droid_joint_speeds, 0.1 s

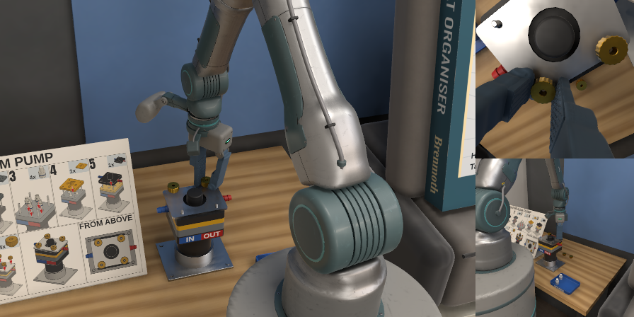R joints -11 38 115 0 26 57, 509 97 182, 0 0 -100, 72 69 0, 23. Torso joints 378. Base. Camera -619 366 1086, 77 -24 -59, -26 -96 5

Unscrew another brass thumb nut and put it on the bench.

[-0.01, -0.01, 0.05, 0.05, -0.05, -1.34, 0.86, 0.000, 0.000, 0.000, 0.00]
